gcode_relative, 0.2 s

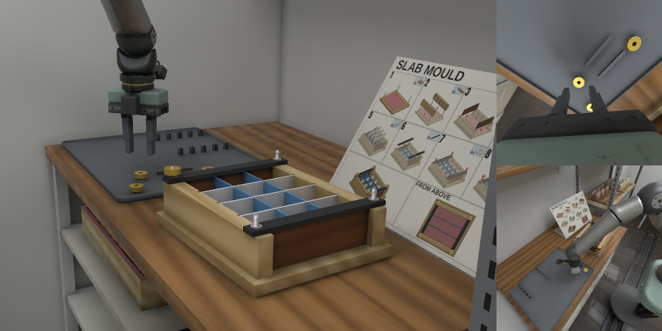R 519 290 73, 0 0 -100, 71 -71 0, 37. Base. Camera 128 -878 400, 46 84 -29, 88 -48 2

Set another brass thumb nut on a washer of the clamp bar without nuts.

G91 G1 X0.0 Y1.7 Z-13.6 A-0.2 B0.1 C0.6 S36.9
